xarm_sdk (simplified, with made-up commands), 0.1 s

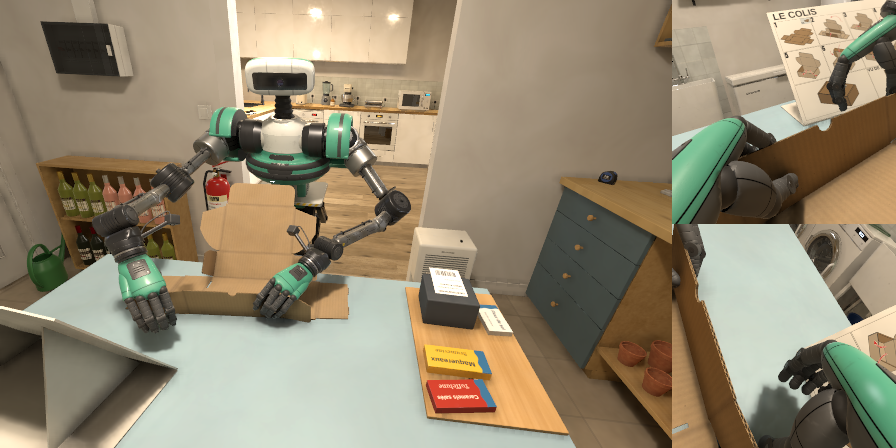R 683 -115 856, -8 6 -100, 69 73 -1, 58, tips 15 10 124, 21 83 126, 4 83 125, -13 84 122, -28 86 109. L 606 80 835, 27 -59 -76, -89 15 -43, 0, tips 19 -47 122, 20 -61 124, 2 -50 125, -13 -52 122, -27 -54 108. Base. Camera 1177 303 1341, -90 -8 -43, -11 99 4
right.set_servo_cartesian([683.1, -114.7, 855.7, -179.2, -5.5, 136.4])
right.set_gripper_position(514)
right.move_thumb(14.6, 10.3, 124.0)
right.move_index(21.0, 83.4, 125.5)
right.move_middle(3.9, 83.5, 125.3)
right.move_ring(-12.7, 84.4, 121.6)
right.move_little(-27.8, 85.9, 108.9)
left.set_servo_cartesian([606.1, 79.7, 835.4, -150.6, -28.9, -114.6])
left.set_gripper_position(0)
left.move_thumb(18.9, -46.6, 121.6)
left.move_index(20.4, -60.7, 124.4)
left.move_middle(1.5, -50.1, 124.8)
left.move_ring(-12.8, -52.0, 121.8)
left.move_little(-27.0, -54.2, 108.4)
base.move(0.0, 0.0, 0.0)

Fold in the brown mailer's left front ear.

right.set_servo_cartesian([665.9, -126.2, 853.4, -178.6, -6.3, 132.7])
right.set_gripper_position(513)
right.move_thumb(14.7, 10.4, 124.0)
right.move_index(20.9, 82.9, 125.4)
right.move_middle(3.9, 83.5, 125.1)
left.set_servo_cartesian([605.7, 78.5, 825.7, -150.7, -30.0, -114.5])
left.move_thumb(16.4, -72.2, 106.8)
left.move_index(19.9, -44.0, 118.0)
left.move_middle(4.6, -39.3, 118.8)
left.move_ring(-12.2, -52.0, 121.8)
left.move_little(-26.9, -54.5, 108.4)
base.move(0.1, 0.0, 0.0)
